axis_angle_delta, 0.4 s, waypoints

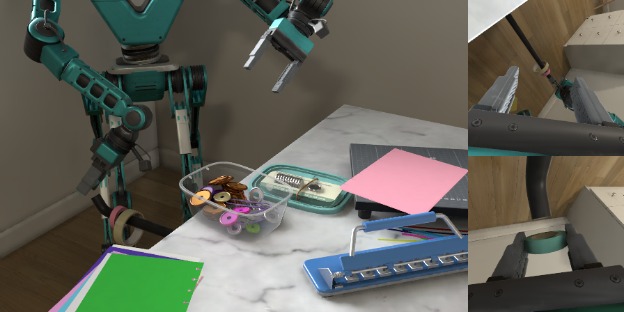R 477 -171 618, 6 -63 -77, 91 -29 31, 52. L 572 240 895, 33 -65 -69, -7 -74 67, 74. Camera 1710 -60 1271, -88 18 -44, 20 98 -1

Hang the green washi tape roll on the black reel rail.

right position: 1.3 1.4 -2.6; rotation: -0.89 -0.28 -0.35 0.4; gripper: 4.3
left position: 0.0 0.0 0.0
